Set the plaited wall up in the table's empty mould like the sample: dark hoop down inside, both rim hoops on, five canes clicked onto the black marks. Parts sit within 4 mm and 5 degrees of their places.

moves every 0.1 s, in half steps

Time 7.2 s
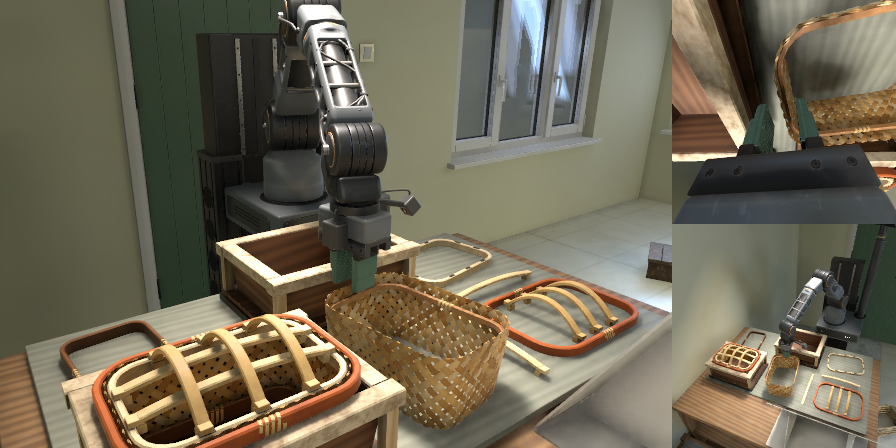C519 R507589430499600500569500427030e488494499

R500518500
hold
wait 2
R500500500500500500470
hold
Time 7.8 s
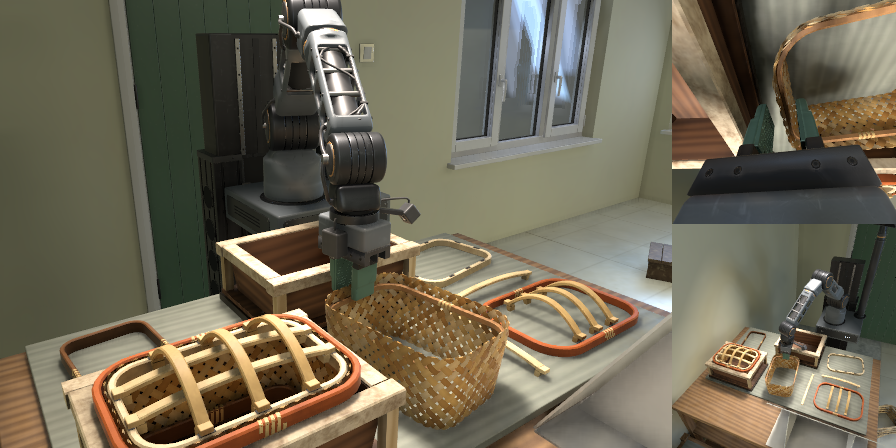C519 R507591430499600499569500428030e488495499

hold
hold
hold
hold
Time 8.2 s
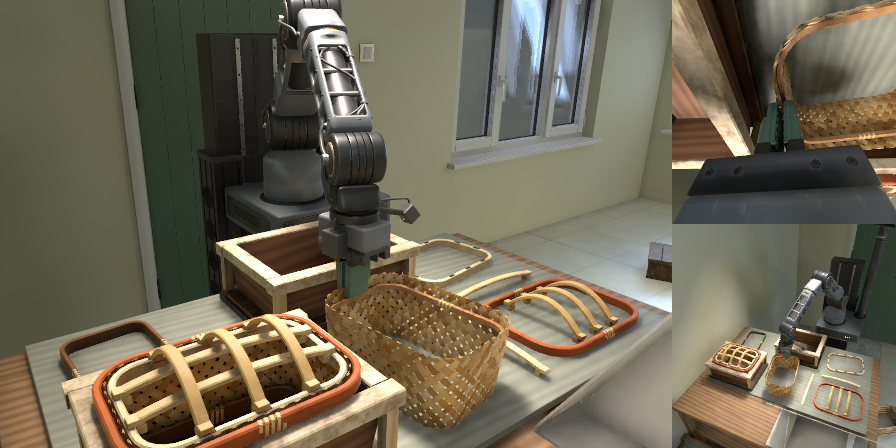C519 R507591430499600499569500428003e488495498

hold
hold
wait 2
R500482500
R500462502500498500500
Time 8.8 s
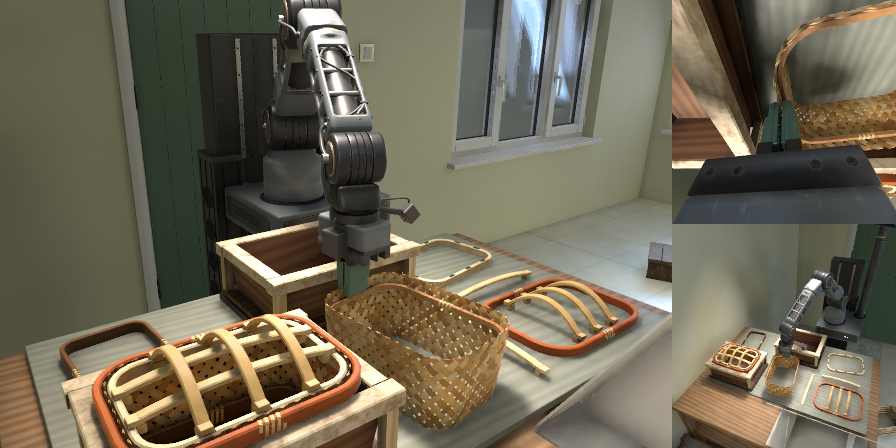C519 R507590430499600500569500428002e488494499

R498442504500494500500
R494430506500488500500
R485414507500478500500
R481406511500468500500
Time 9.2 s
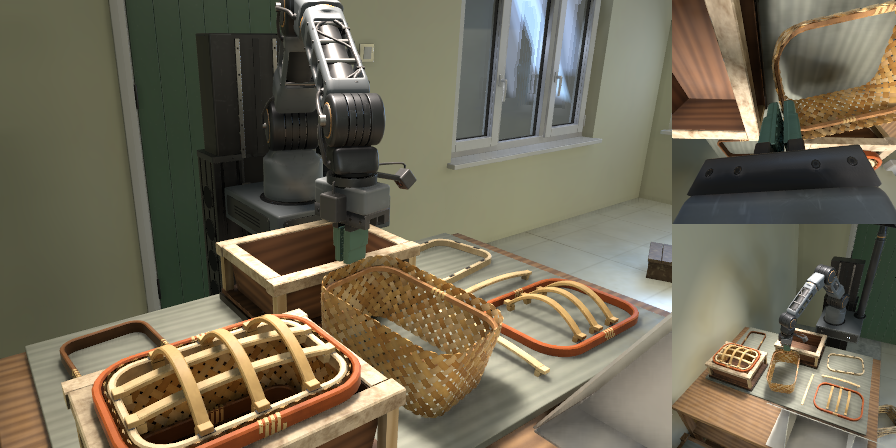C519 R506576431499600499575500434003e486488505

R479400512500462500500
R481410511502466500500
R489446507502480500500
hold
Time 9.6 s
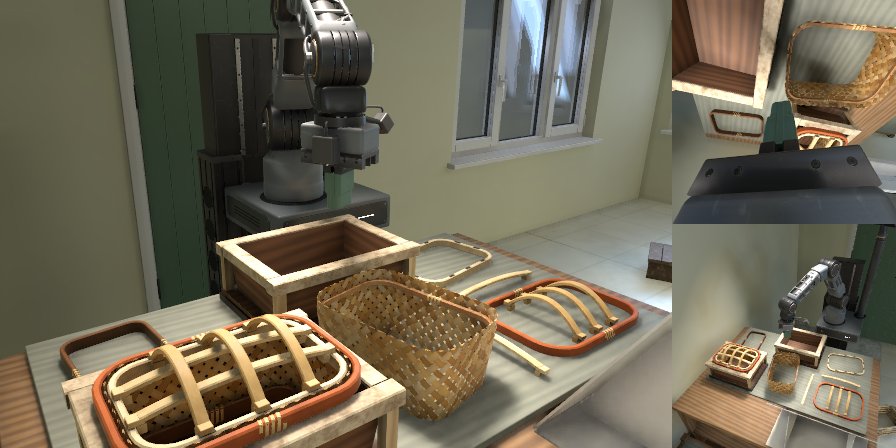C519 R502558433500600499588500453000e483483512

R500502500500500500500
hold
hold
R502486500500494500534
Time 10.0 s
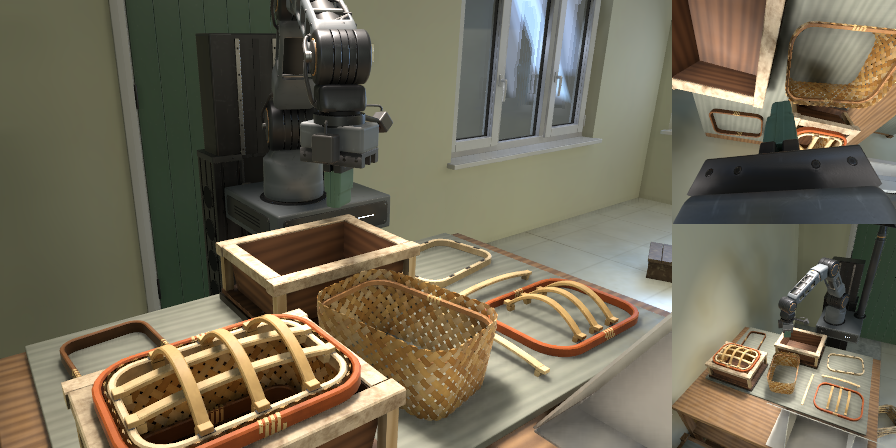C519 R502558433500600499588500453000e483483512

R504468500500486500500
R508446501500478500500
R514436499500470500500
R528434498500464500500
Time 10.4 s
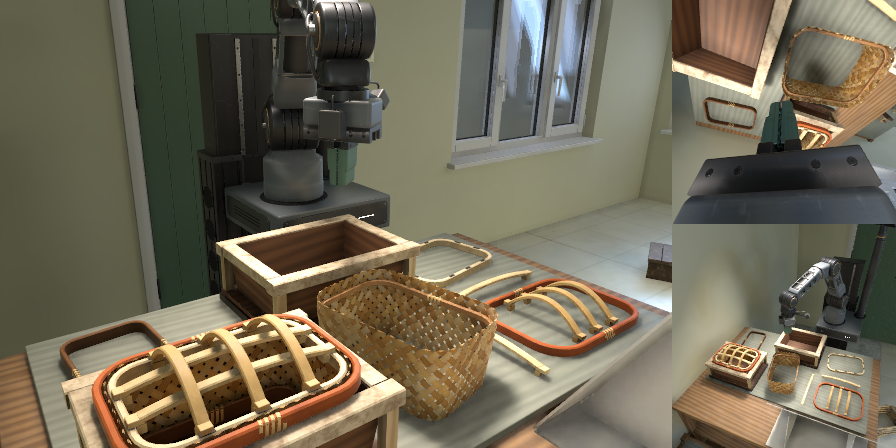C519 R503550434500600499593500463001e483481514

R538442497502464500500
R550458496502462500500
R557476494500462500500
R567492495500464500500
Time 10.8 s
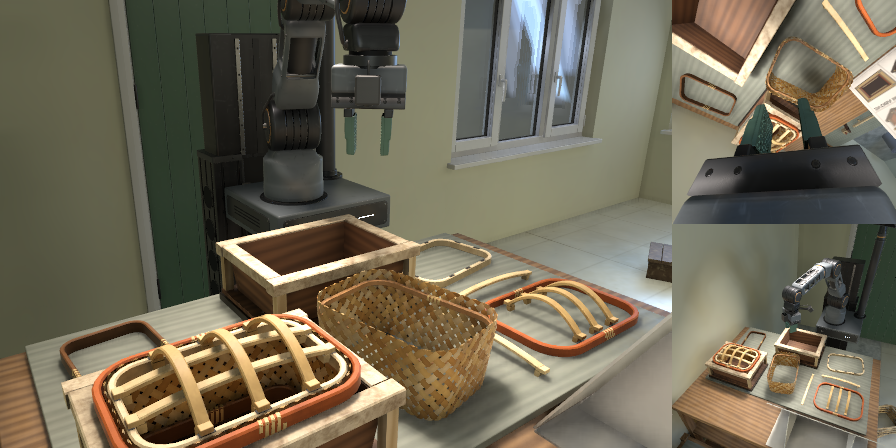C519 R513539433500600500600500493034e487483513

R573506496500464500500
R569528495500462500500
R557544494500462500500
R540556497500462498500
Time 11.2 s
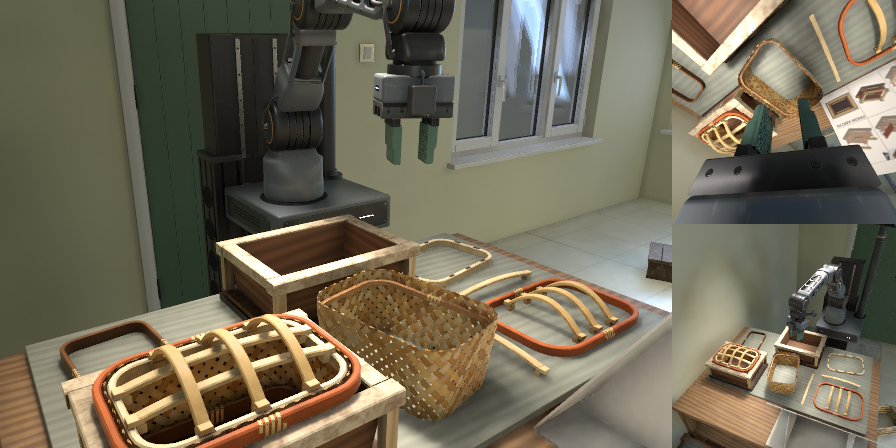C519 R527544432499600500598501521034e493487509

R530562496500464498500
R520566500500462500500
R516570499500462500500
R512576499500462500500
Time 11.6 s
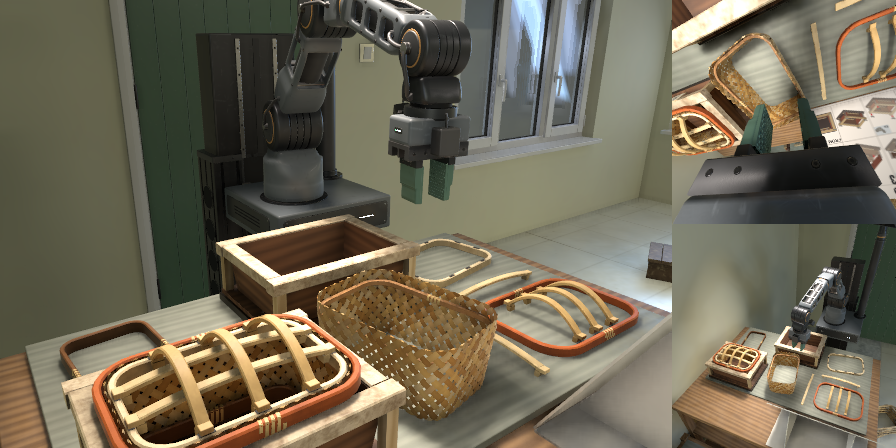C519 R532556432500600500590500544034e496490506

R510580499500464500500
R506582498500466500500
R502576500500468500500
R500560500500476500500
